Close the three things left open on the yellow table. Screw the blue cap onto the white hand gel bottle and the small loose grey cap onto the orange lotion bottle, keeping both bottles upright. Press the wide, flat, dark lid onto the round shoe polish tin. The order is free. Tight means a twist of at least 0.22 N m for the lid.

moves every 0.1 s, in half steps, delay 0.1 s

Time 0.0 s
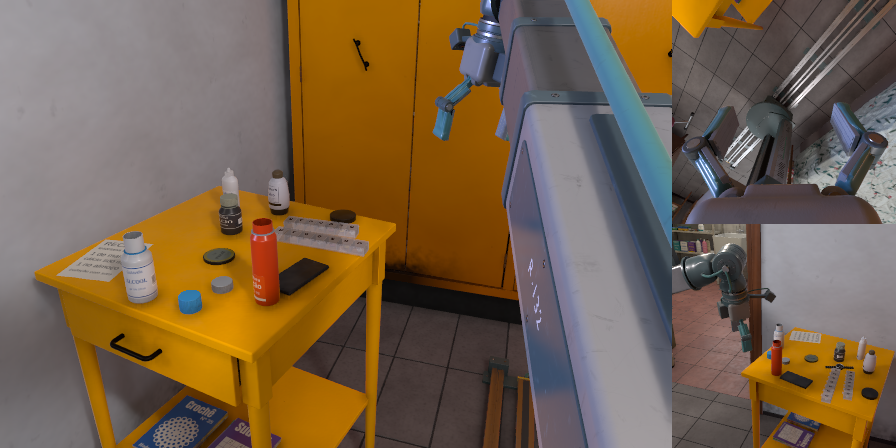C524 R548552442485599506592511536096e552504415

hold
B500497500
B500488500
B500476500
B500464500
B501454500
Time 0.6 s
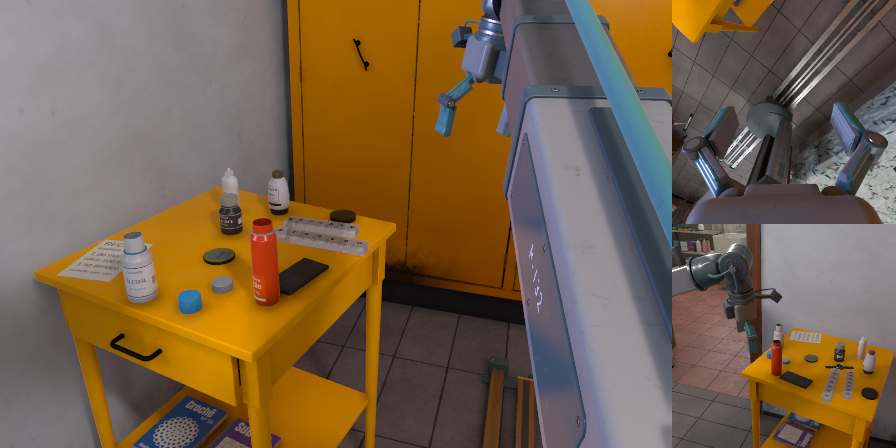C524 R551552450486599507592511536096e555504423

B501446500
B500440500
B500437500
B501435500
B501436500
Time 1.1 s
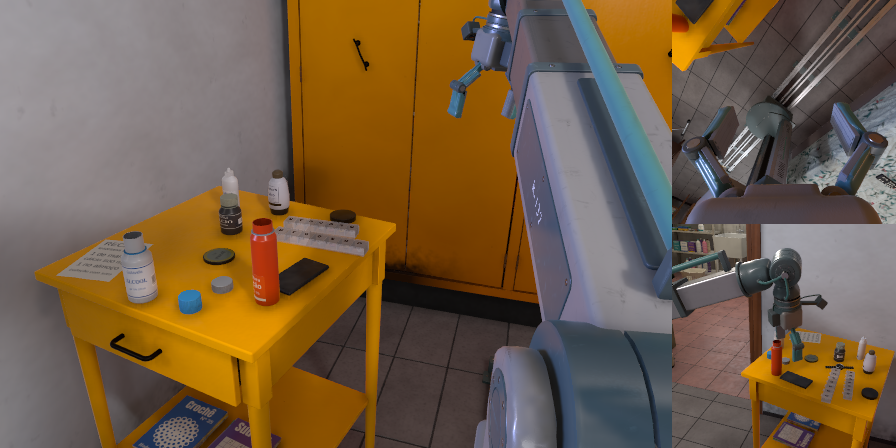C524 R560552478485599507592511536096e564504447

B500438500
B500444500
B501451501
B501460501
B500470500
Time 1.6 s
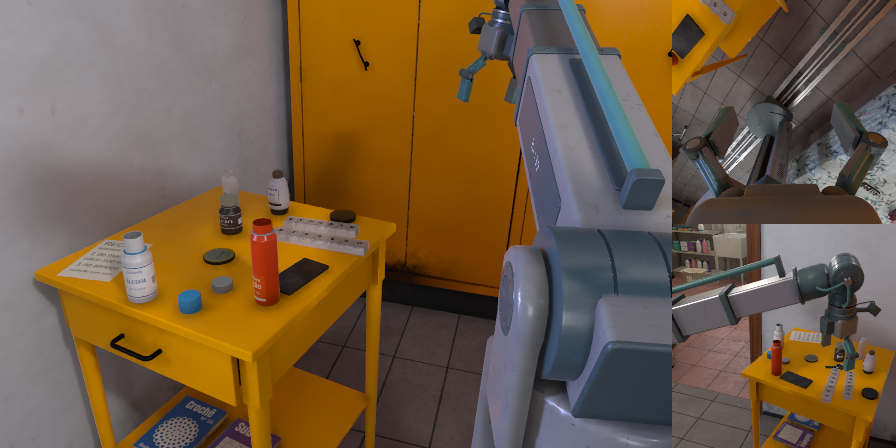C524 R570552509485599506592511537096e575504481

B499482500
hold
hold
hold
hold
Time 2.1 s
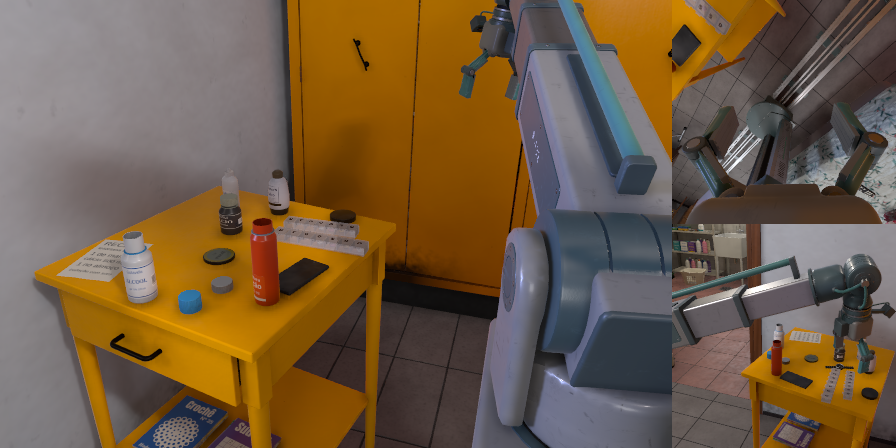C524 R572552512485599506592511537096e577504485

hold
hold
R498500499
R492502499500492500500
R481502495503482499500
R459506489506462496500
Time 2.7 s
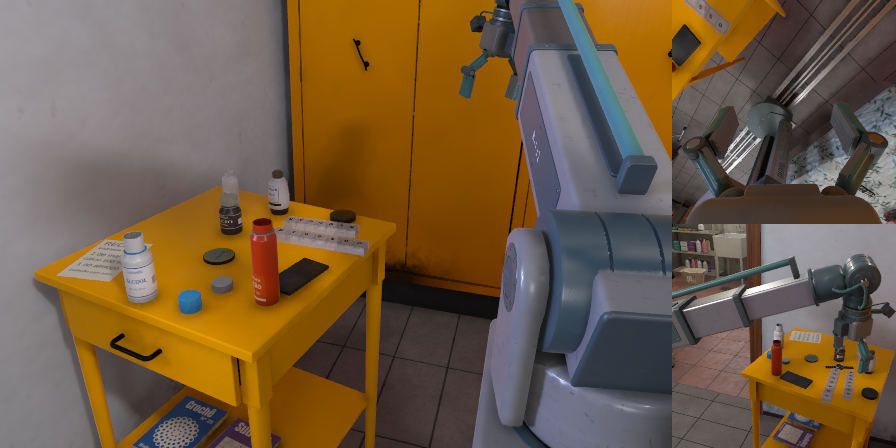C524 R572552513485599506592511539096e576504485

R435510484508444495500
R412514477509422493500
R394518475512406492500
R383522470512394490500
R379524469512390490495
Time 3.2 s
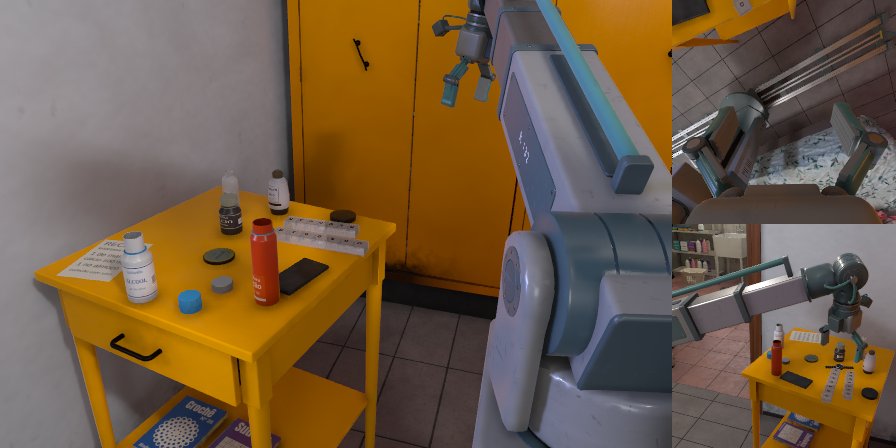C524 R556555509487599506562503578096e559507481

R377526468512388492500
R377526468512388492490
R379528469512388492500
R379530469510386491490
R378534471509386493500
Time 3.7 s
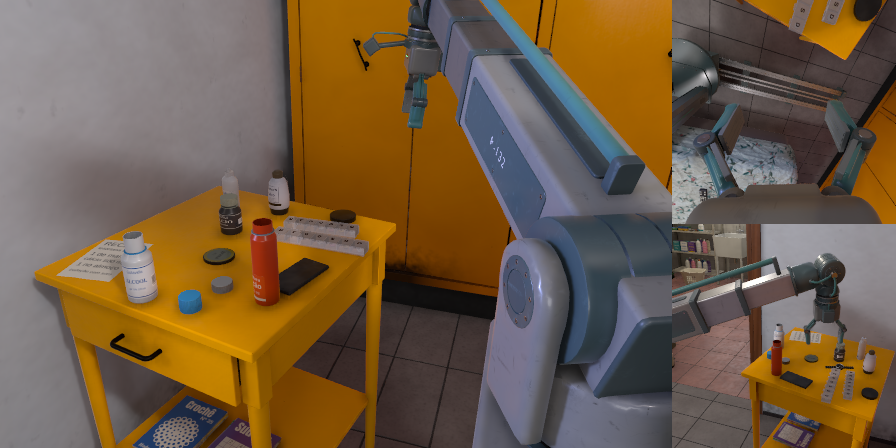C524 R530560502490599505485493599084e536512475

R378534471509386493494
R379536469508388495500
R381538470507388492495
R381542470507388494500
R383544470507386494495
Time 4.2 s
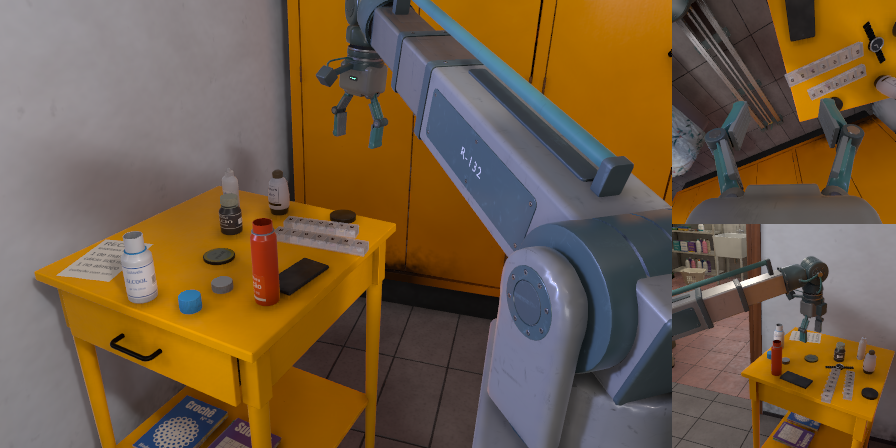C524 R504568496493600504417492555071e513519470

R383546470507386494500
R385550471507386494494
R387552472505386493500
R388556472504386495497
R390560473504386495500
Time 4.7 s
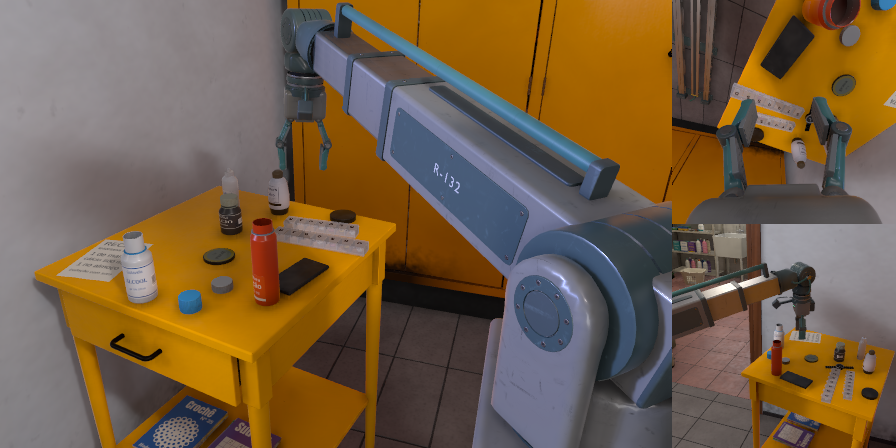C524 R480579489495600503403496475058e491528466

R393566472504386495500
R397572473504386495500
R400578475501386496500
R408586478501388496500
R416594479501388496500
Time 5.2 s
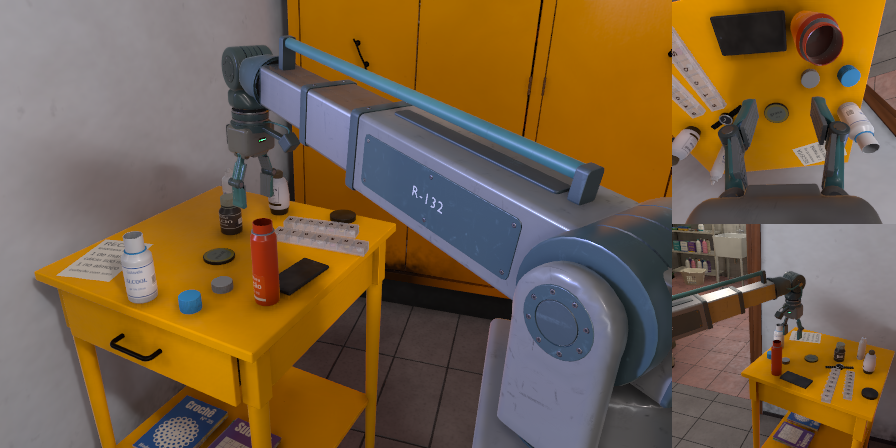C524 R457593484497600501454500411057e471541462

R426602480501388496500
R440604484501390496500
R457600488499400497500
R473590492499414497500
R486568497498436499500
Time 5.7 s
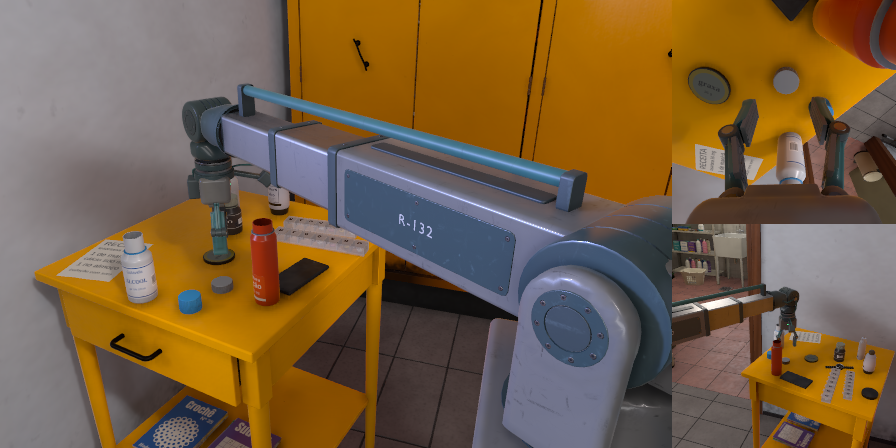C524 R444613481499600501524501403057e460555461

R494546498500458500500
R498522499500478500500
R498510499
hold
hold
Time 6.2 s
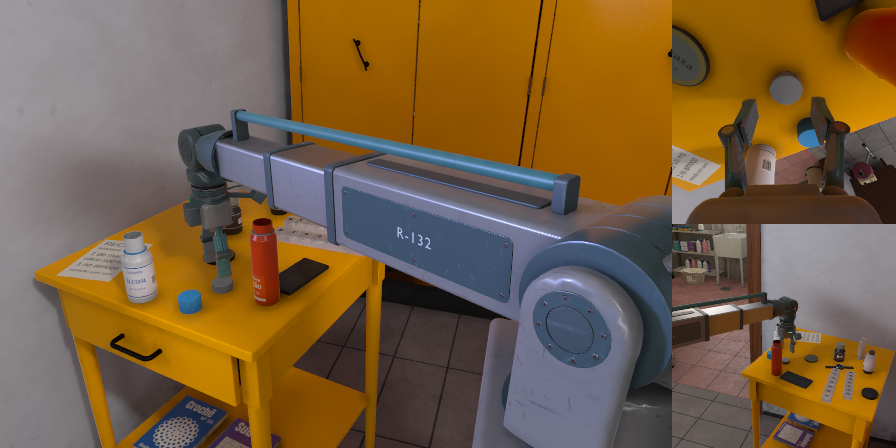C524 R443622480500600500552500415057e458564461

hold
R503504499
R504510500
R508520501
R510528502
R508534501
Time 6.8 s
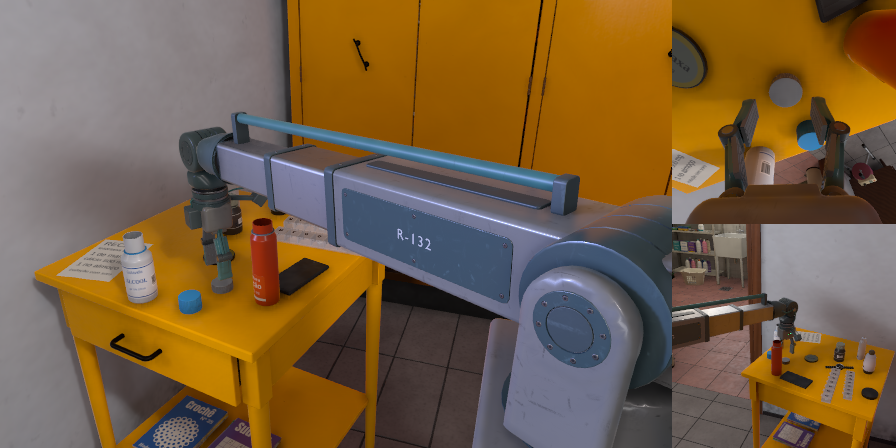C524 R443625480500600500552500415057e459566461

R506534500
R504530501
R502520501
R500510500
R500504500
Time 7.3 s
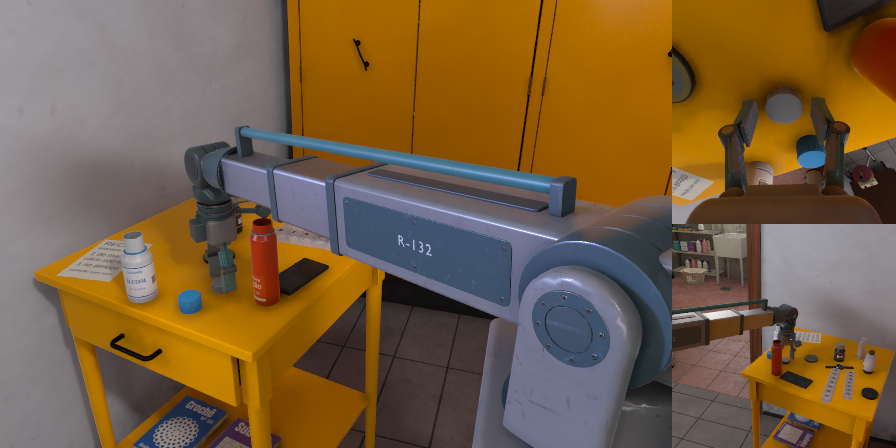C524 R444631480500600500552500415057e460571461

R500502500500500500460
R500500500500500500460
R500500500500500500460
R500500500500500500460
R500500500500500500490
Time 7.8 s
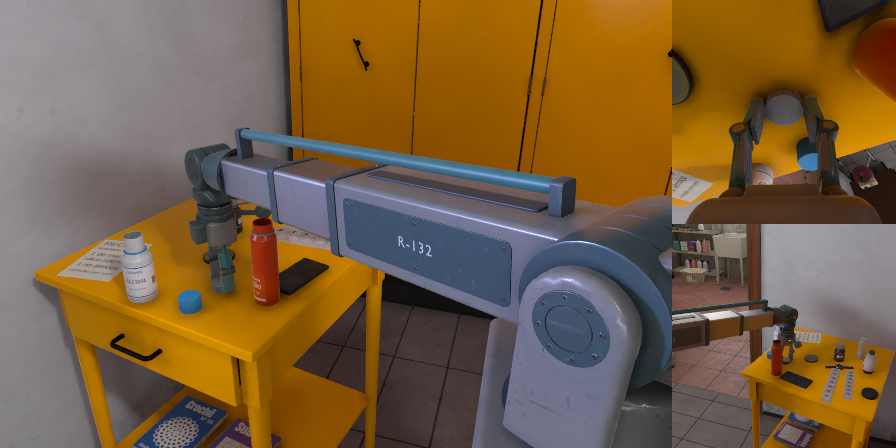C524 R444631480500600500552500415040e460571461

R500500500500500500490
R500500500500500500490
hold
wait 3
R500490500500494500500
R500478500498488499500
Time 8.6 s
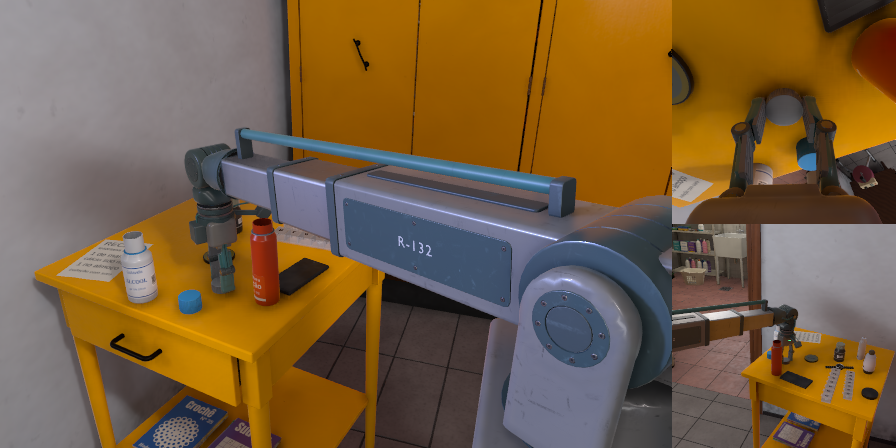C524 R444631480500600500552500415039e460571461

R501452498498474499500
R503428499496458500500
R507400498494442500500
R512380496492430499500
R518370492490424498500
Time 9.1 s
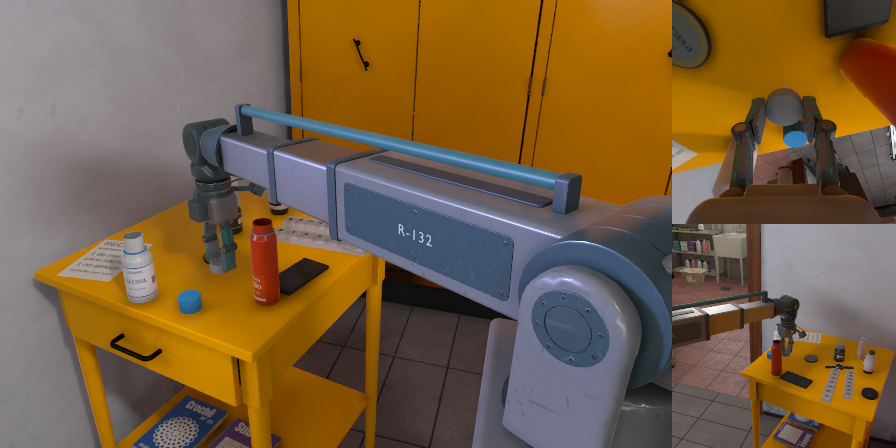C524 R445617480501600497573498432039e460562462

R523366490489420500500
R534366485489420502500
R543368482488418504500
R559378475488420504500
R572394469488422504500
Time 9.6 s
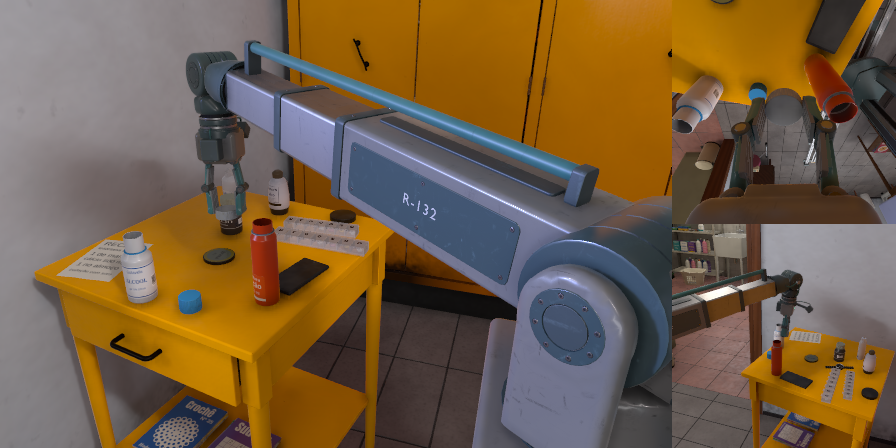C524 R453587477503599490599496490039e466533462

R579434468490428505500
R576472469490438505500
R555504478492454503500
R532518489495470502500
R513516494
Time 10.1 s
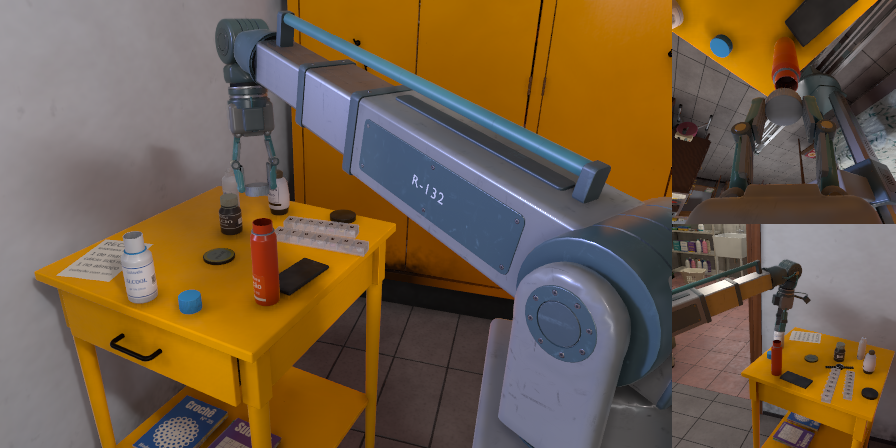C524 R466580471505599486595500531039e477528459

hold
hold
R500502500
hold
hold
hold
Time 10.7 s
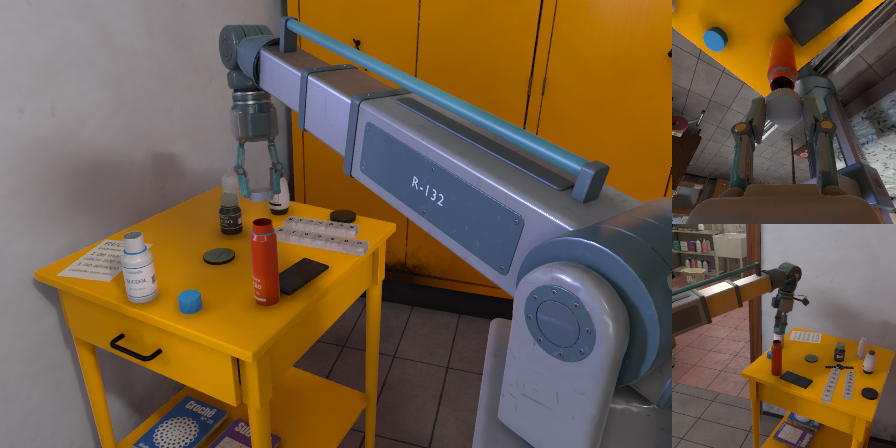C524 R467581471505599485594500533039e477529459

R498506499
R496514499
R496524499
R496532499
R498536499
R499534497
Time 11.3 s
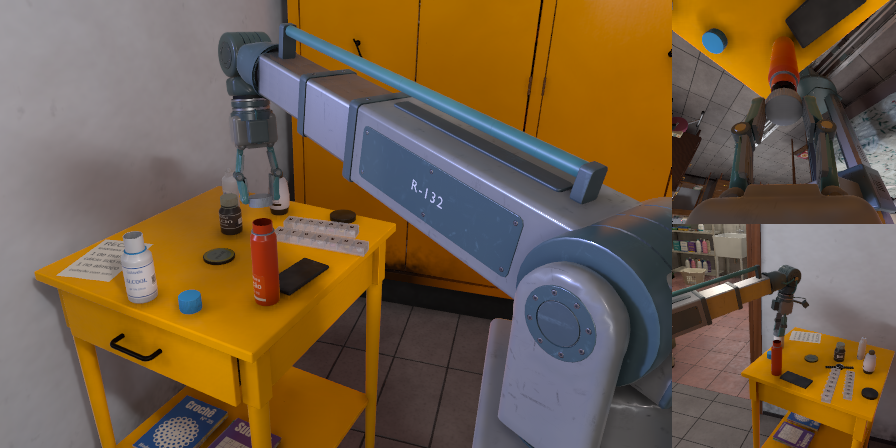C524 R466585471505599485594500533039e477533459

R499528497
R501520496
R501516496
R502514494
R502514494
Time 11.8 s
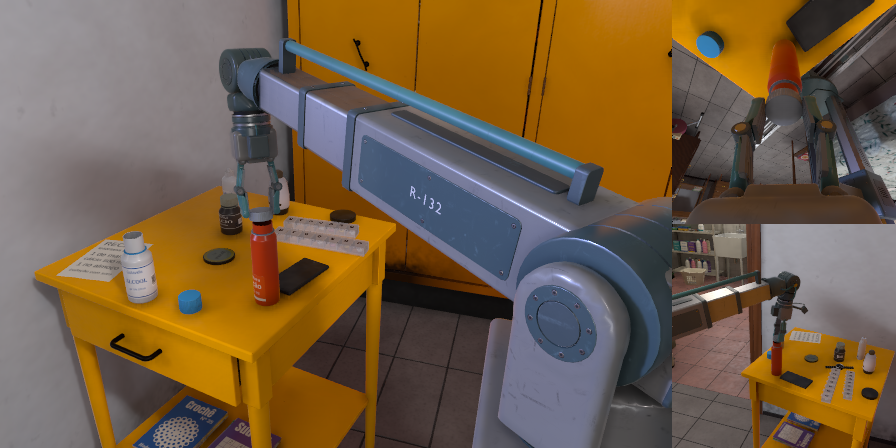C524 R466590470505599485594500533039e477537458

R502512494
R501508496502500501500
R501506496504500501500
R501504498511500504500
R501502498517500506500
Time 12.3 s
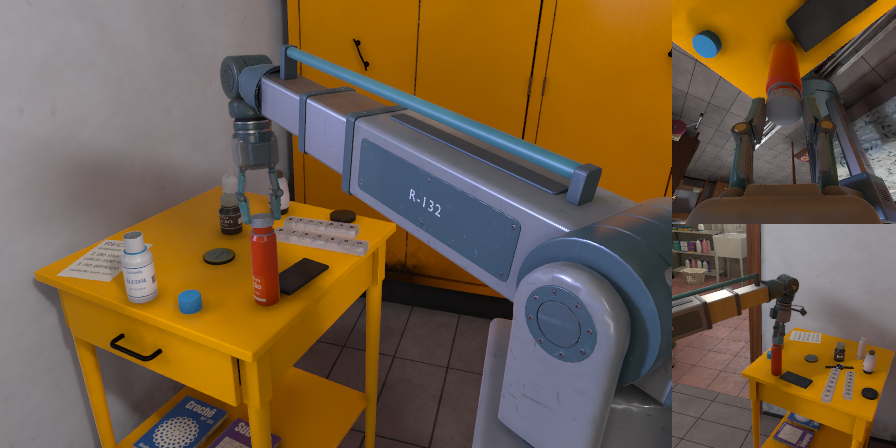C524 R466592469505599487594500533039e478539456

R500502500521500508500
R500500500521500508500
hold
R500500500507500503500
hold
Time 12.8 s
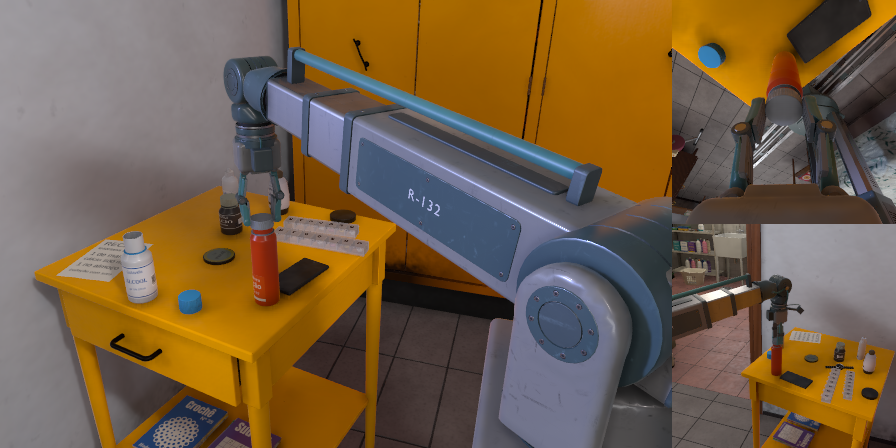C524 R466593469500600499594500533039e481539449

hold
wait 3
R499502497
hold
hold
hold
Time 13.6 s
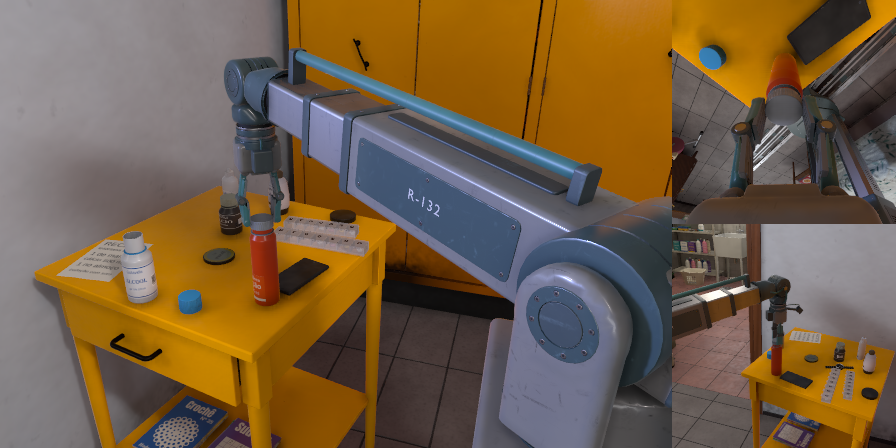C524 R466593469500600500594501533039e481539449

hold
R500502500500502500500
R500506500500508500500
R500510500500528500500
R502512501500550500500
R502514501500582500500
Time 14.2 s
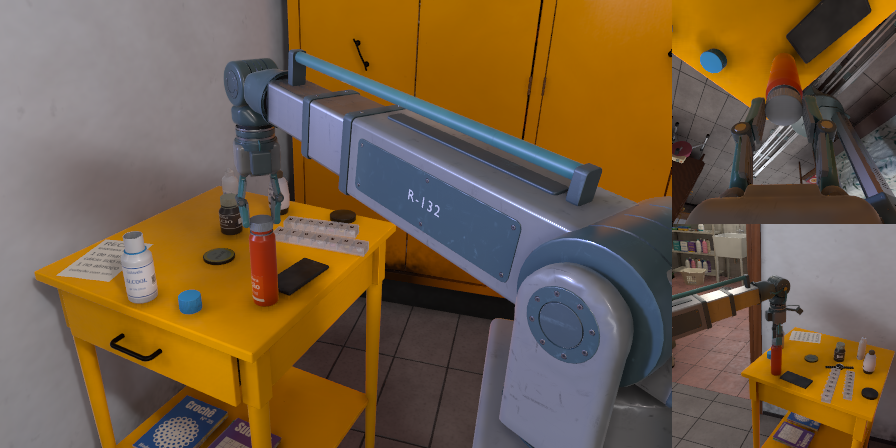C524 R466593469500600500598500520039e481539449

R501516503500610500500
R499518502500630500500
R499520502500640500500
R499520502500642500500
R501522503500644500500
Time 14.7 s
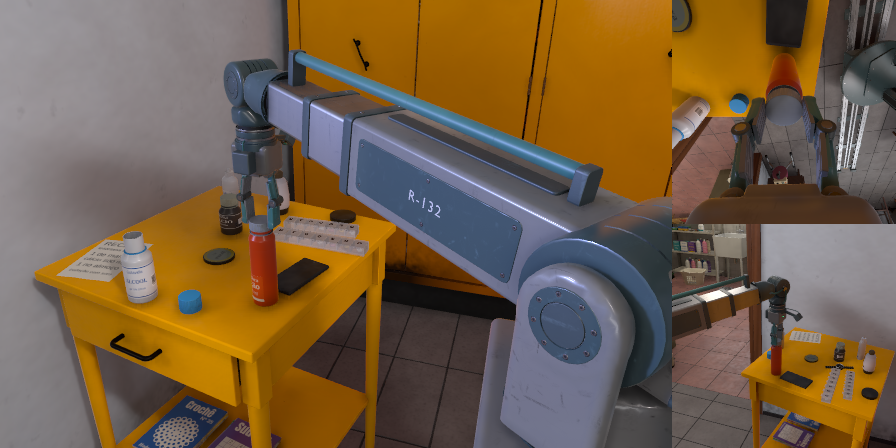C524 R466594469500600500584500445039e481540449

R499522502500644500500
R499522502500646500500
R499522502500646500500
R499522502500646500500
R499524504500644500500
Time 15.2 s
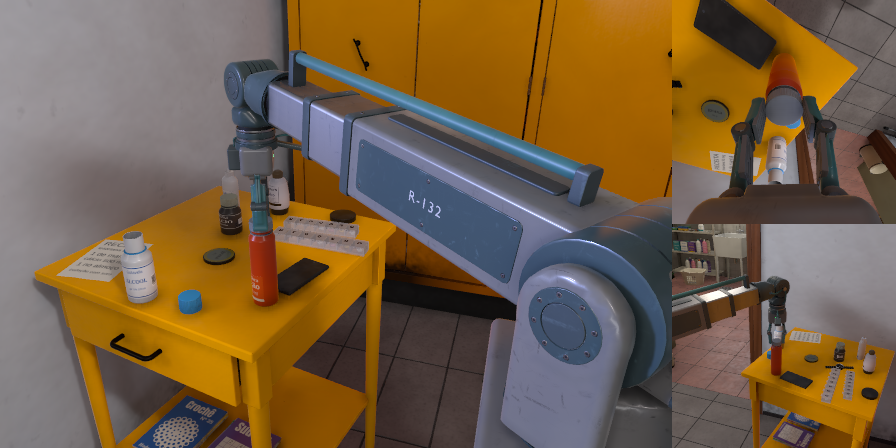C524 R467594468500600500484500401039e481540448

R499524504500644500500
R499524504500646500500
R499526504500646500500
R499528504500646500500
R499528504500646500500
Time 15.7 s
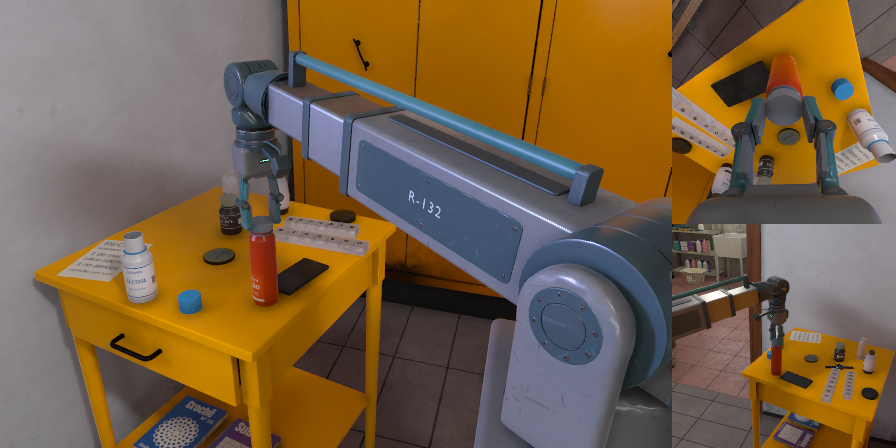C524 R466594468500600500411500455039e481540448

R500530506500646500500
R500532506500644500500
R500532506500640500500
R500534506500634500500
R500534504500624500500
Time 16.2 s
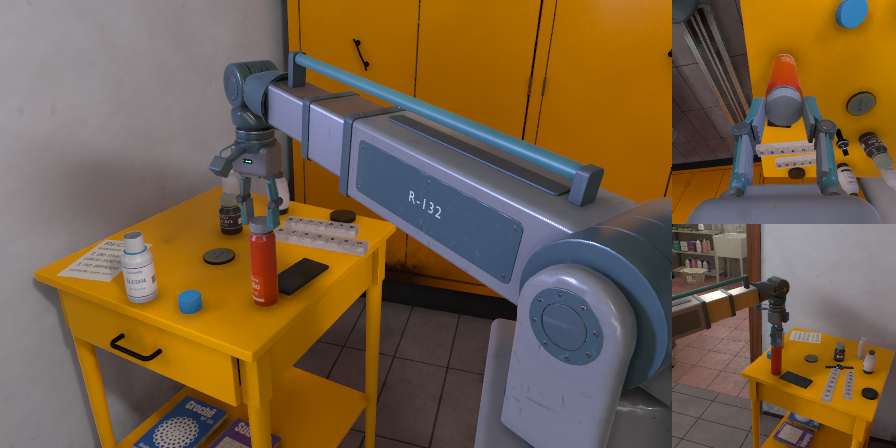C524 R466594468500600500421500561039e480540449

R500536504500616500500
R500536504500608500500
R500536504500604500500
R500536504500600500500
R500536504500596500500
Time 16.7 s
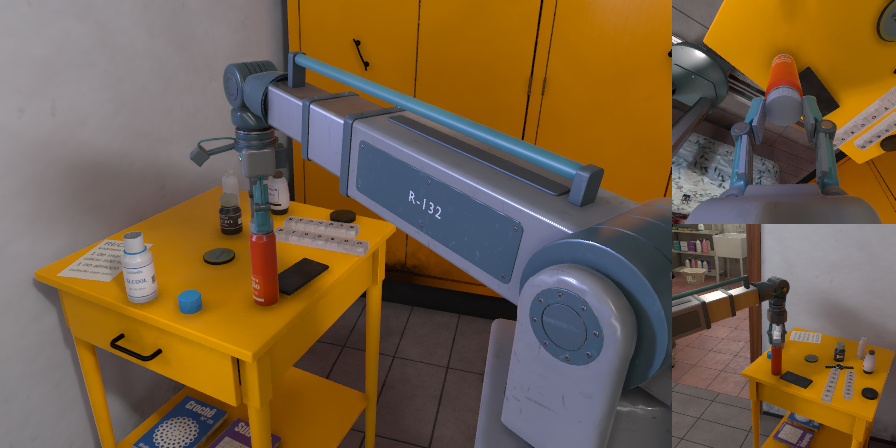C524 R466594469500600500487500599039e480540449

R499536502500578500500
R499536502500558500500
R499536502500534500500
hold
hold
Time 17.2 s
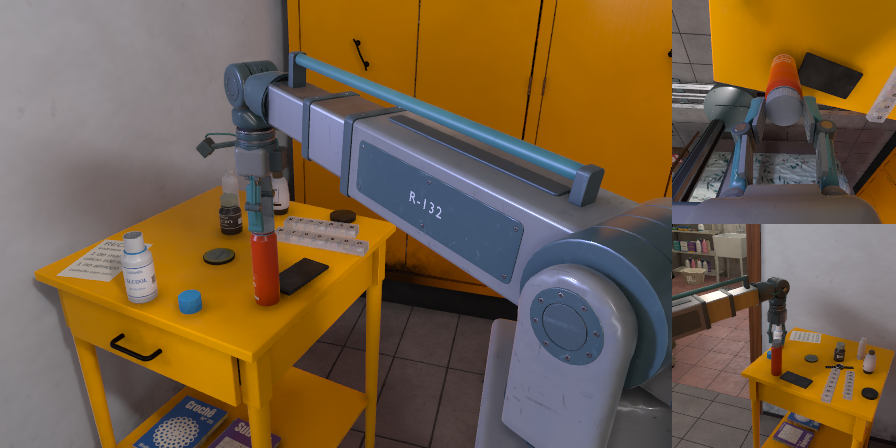C524 R467594469500600500525500597039e480540449

hold
hold
R497526501
R497518501
R498510499
R498502499500502500518
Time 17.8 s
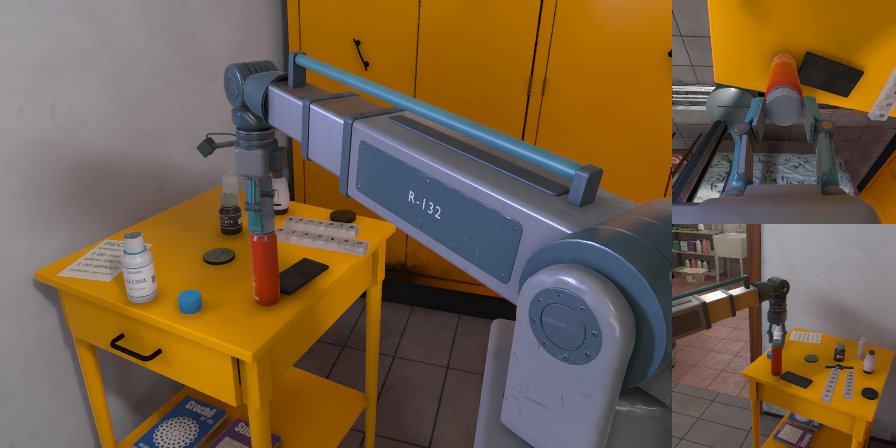C524 R467594469500600500526500596039e481540448

hold
hold
hold
hold
R500500500
hold
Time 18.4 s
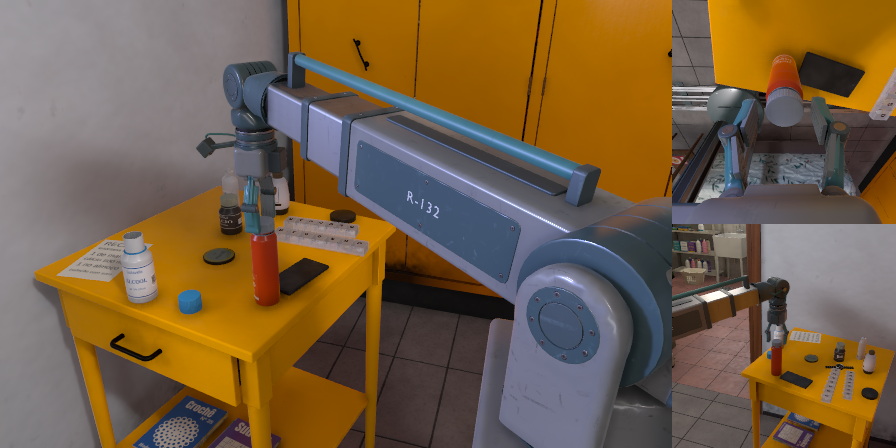C524 R466594469500600500527500596057e481540448

hold
R500492500500496500500
R496484500502490501500
R477476498505480504500
R453478493512470509500
R425502489520460514500
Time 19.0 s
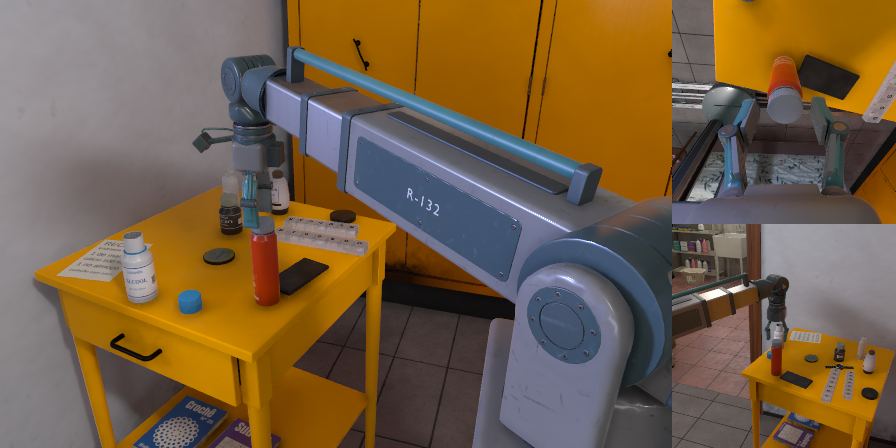C524 R463591468498600503518498598057e479537447

R407532486526452516500
R399562485524446511500
R399582485514442503500
R408592484497442490500
R418596484486444482500
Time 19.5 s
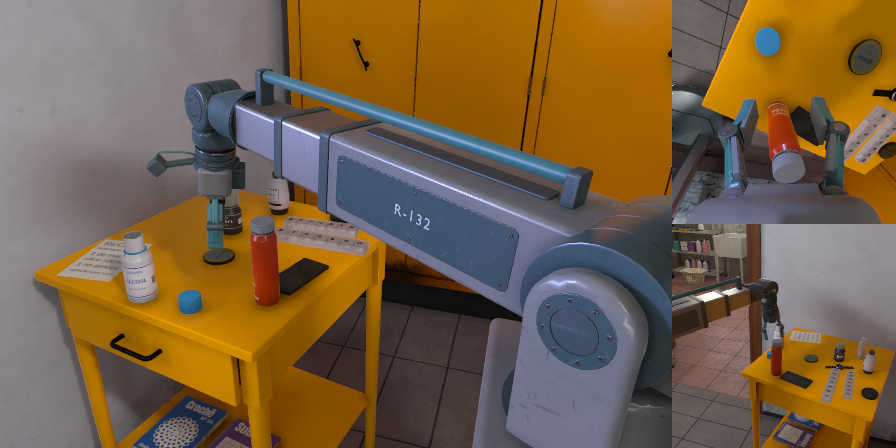C524 R443603465490599512480486597057e466548440

R437592487481450478500
R453584489484456481500
R472564494489468489500
R484544496493480495500
R494524498496490499500
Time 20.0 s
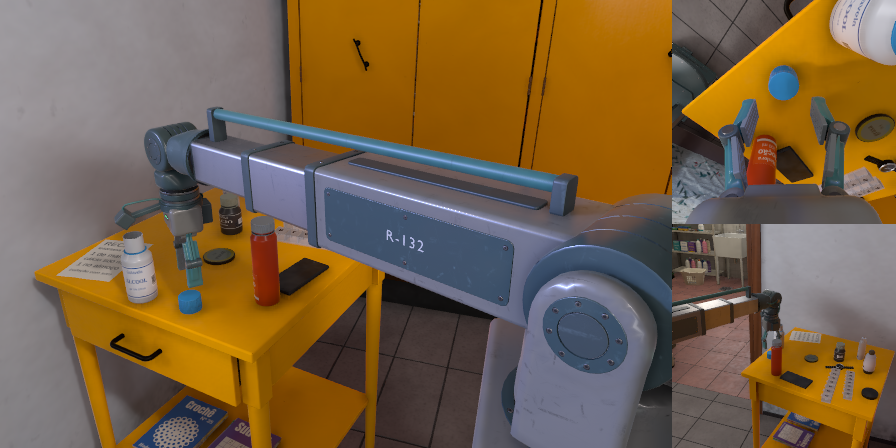C524 R434619463500600500451500587057e452561445

hold
R500502500500498500500
hold
hold
R498506499
R498514499
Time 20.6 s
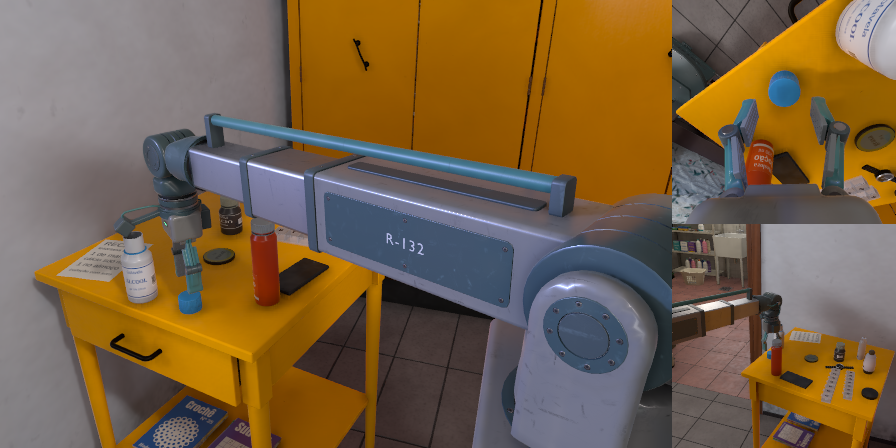C524 R433620463500600500449500586057e451562446

R496528499
R496538499
R496544499
R498540499
R498530499
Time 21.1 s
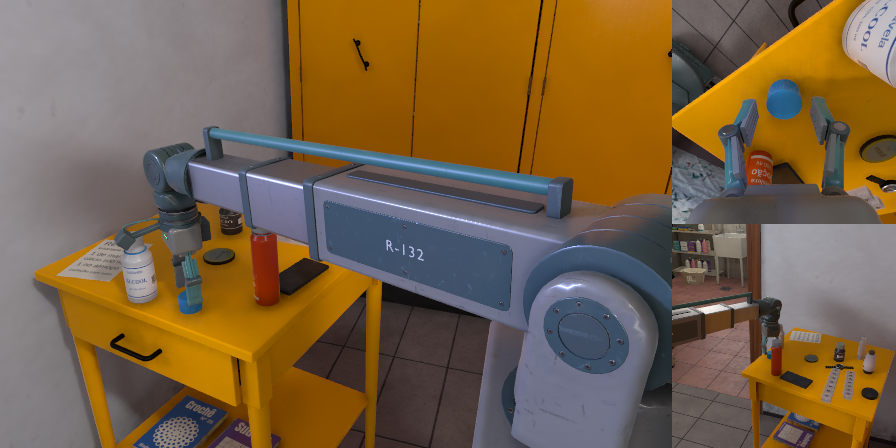C524 R433627463500600500450500586057e450568445

R501520498
hold
R500504500
hold
R500500500500500500460
R500500500500500500460
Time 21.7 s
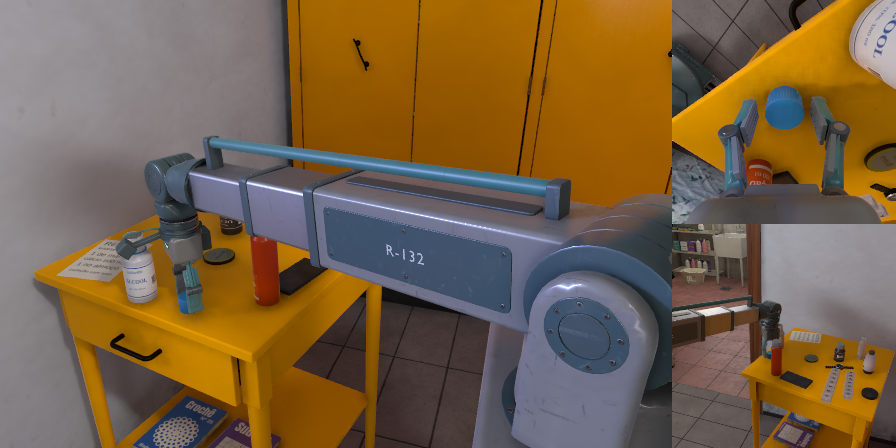C524 R433630463500600500450500586057e450570445

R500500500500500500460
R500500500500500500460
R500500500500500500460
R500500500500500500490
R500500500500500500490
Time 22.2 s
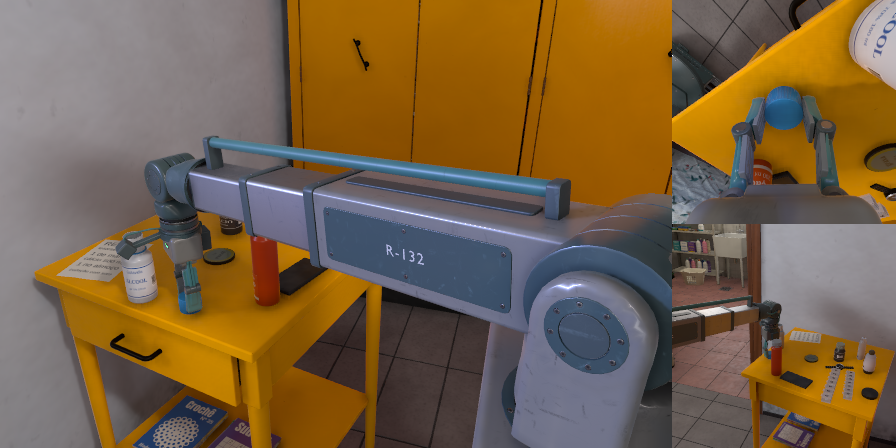C524 R433630463500600500450500586038e450570445

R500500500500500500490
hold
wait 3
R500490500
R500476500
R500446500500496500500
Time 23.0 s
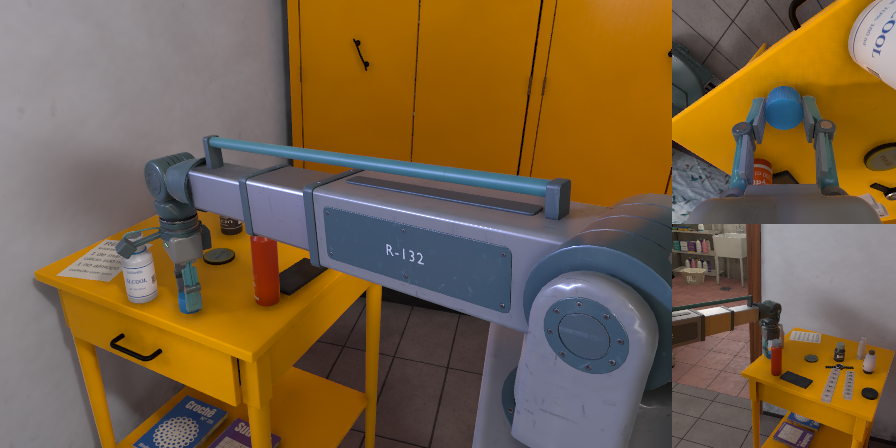C524 R433629463500600500450500586038e450569445

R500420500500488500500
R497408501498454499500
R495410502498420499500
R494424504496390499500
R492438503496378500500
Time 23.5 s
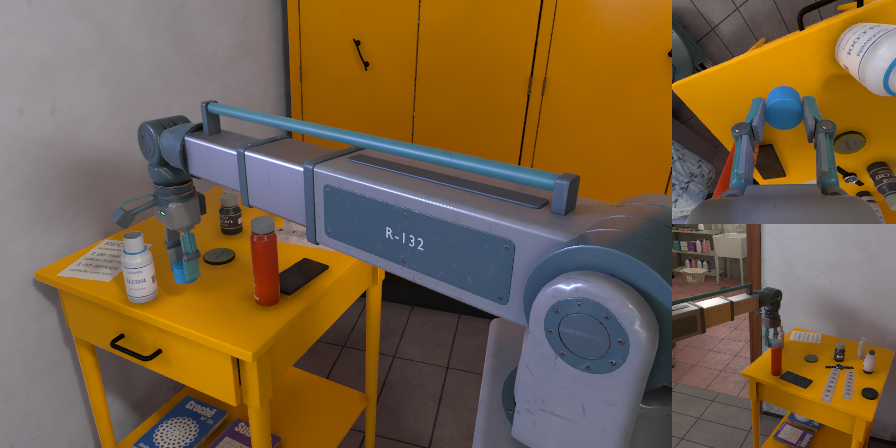C524 R432611463500600499421501561039e450554446

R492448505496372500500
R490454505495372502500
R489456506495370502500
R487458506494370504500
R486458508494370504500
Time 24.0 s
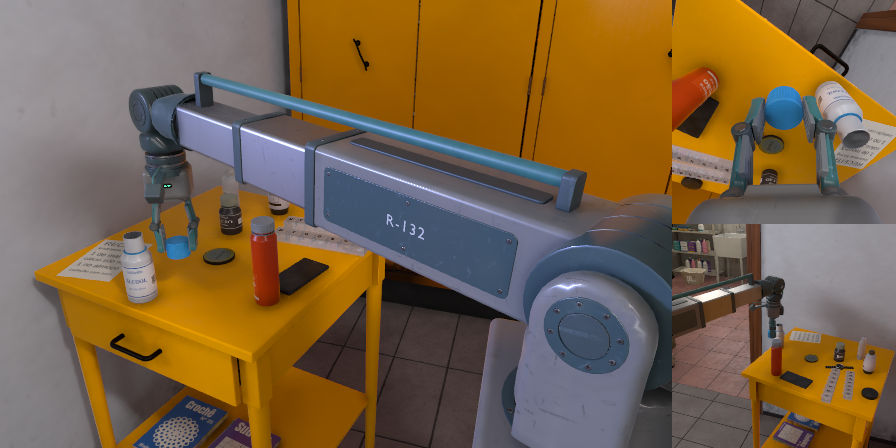C524 R430602464501600496402500482039e448547448

R484458509493370506500
R481460510493370506500
R479462511493370506500
R476464512493370508500
R473466513493370508500
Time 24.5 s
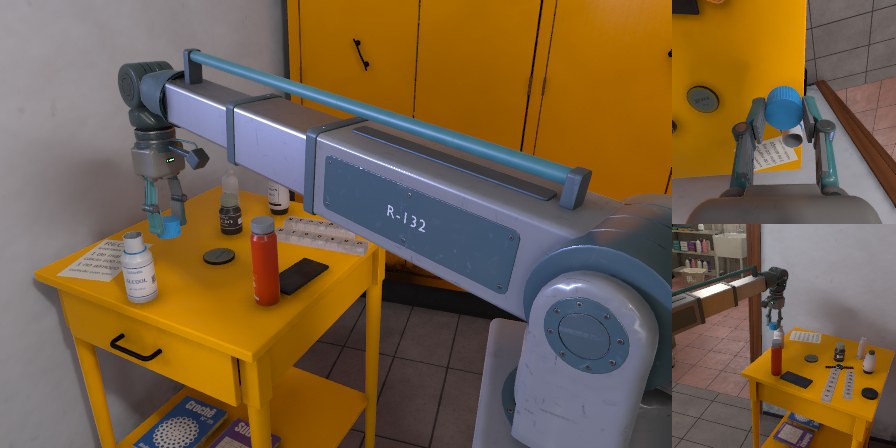C524 R426593466502600493458494410038e444540452

R471468515492370510500
R470470516492370510500
R468472518491372512500
R467476519491372512500
R464480521492372514500
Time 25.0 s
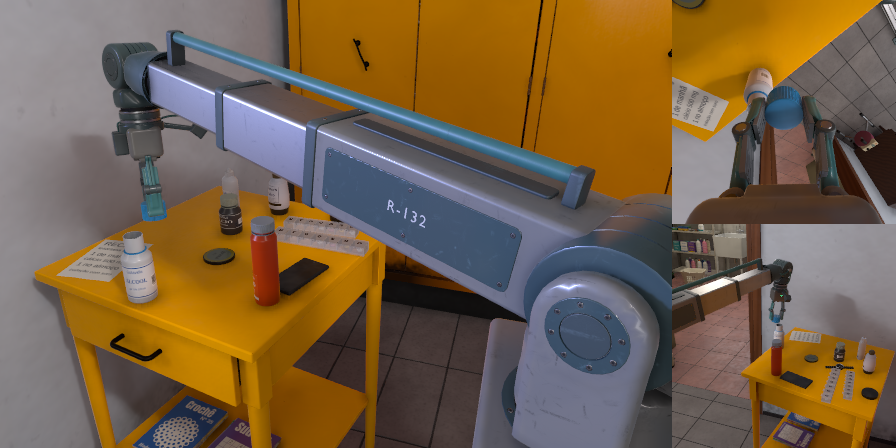C524 R419586470504599489556489418038e435533459

R462484520492370514500
R462488520492372516500
R462492520491376514500
R465498519491388514500
R470502516493402512500
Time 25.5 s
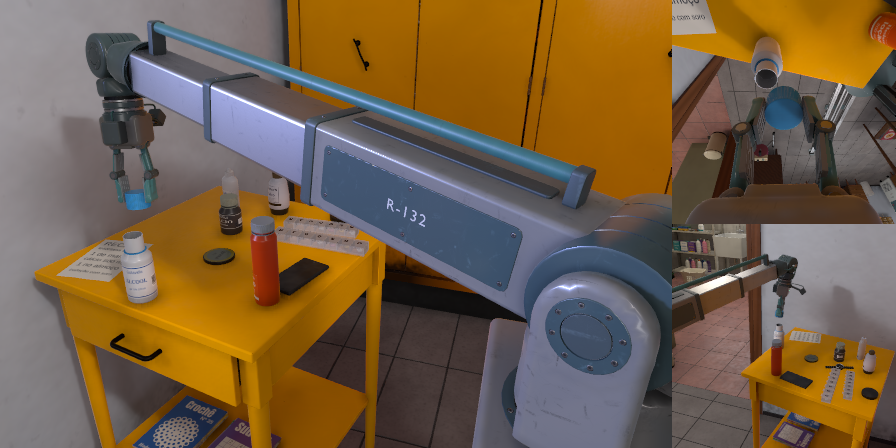C524 R412584473505599486599494487038e429531463

R479506511494428510500
R487506506497452507500
R495504502499474504500
hold
hold
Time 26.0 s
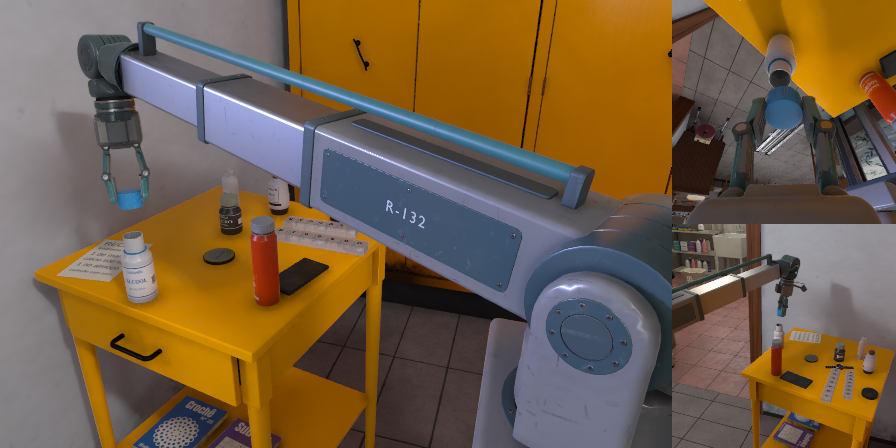C524 R409585475505599485595500531038e424531467

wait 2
R498506499
R496512500
R494522500
R492530499
R494538500
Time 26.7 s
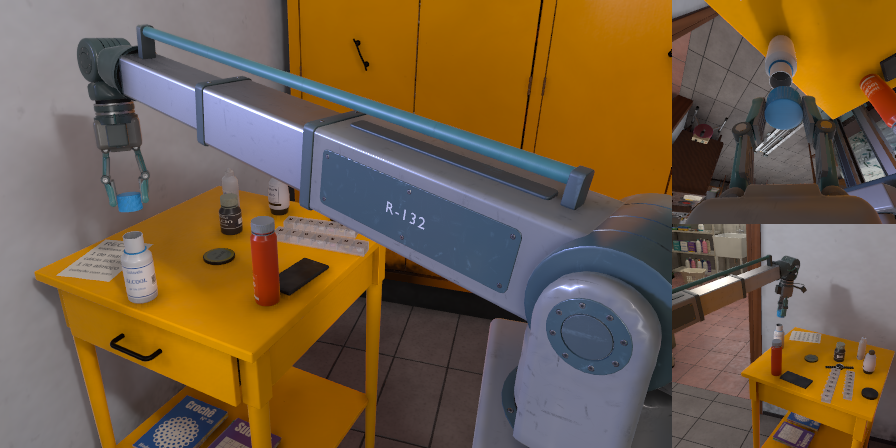C524 R408586475505599485595500531038e424533467

R494540500
R496538499
R498534499
R501526498
R501520496
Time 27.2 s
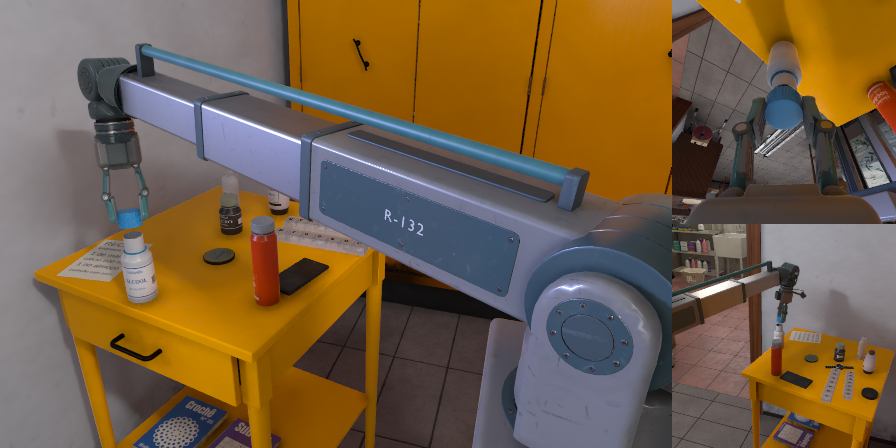C524 R407595475505599485595500531038e423541466

R502516494
R502514494
R502512494
R502510494
R501508496502500501500
